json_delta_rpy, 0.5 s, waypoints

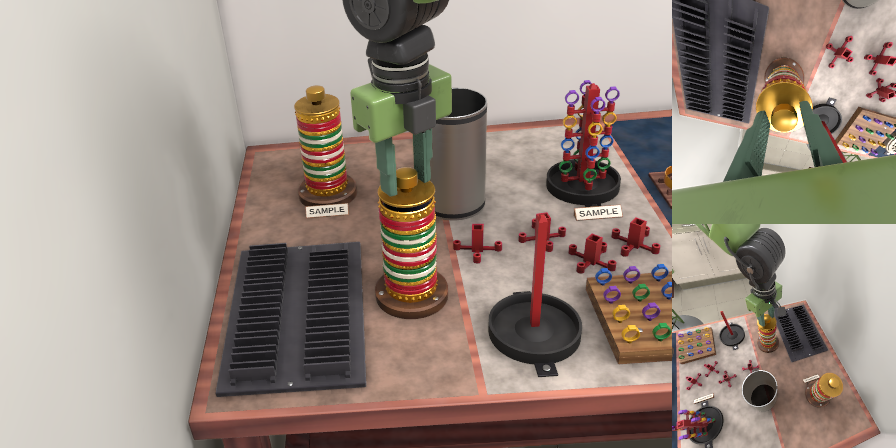R 925 -43 1030, 0 0 -100, -34 -94 0, 40. Base. Camera 464 584 1515, 56 -60 -57, -77 -63 -10

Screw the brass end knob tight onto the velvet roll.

{"arm": {"position": {"x": 0.1, "y": -0.2, "z": -0.4}, "grip": 0.15}, "base": {"forward": 0.1, "left": 0.1, "turn_left": 0.0}}
